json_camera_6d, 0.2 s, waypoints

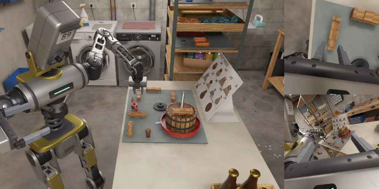R -320 72 688, 69 -32 64, 68 58 -45, 110. L -24 -15 1479, 3 66 75, 100 3 -6, 37. Base. Camera 836, 0 -85 -53
{"right": {"position": [-0.320, 0.072, 0.688], "rotation": [0.226, -0.752, -0.619, 0.683, 0.575, -0.450], "gripper": 0.110}, "left": {"position": [-0.024, -0.015, 1.479], "rotation": [0.068, -0.752, 0.656, 0.997, 0.033, -0.065], "gripper": 0.037}, "base": [0.000, 0.000, 0.000]}

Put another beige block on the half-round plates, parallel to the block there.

{"right": {"position": [-0.319, 0.072, 0.688], "rotation": [0.226, -0.752, -0.619, 0.683, 0.575, -0.450], "gripper": 0.110}, "left": {"position": [-0.023, 0.005, 1.499], "rotation": [0.079, -0.753, 0.654, 0.996, 0.041, -0.073], "gripper": 0.037}, "base": [0.000, 0.000, 0.000]}
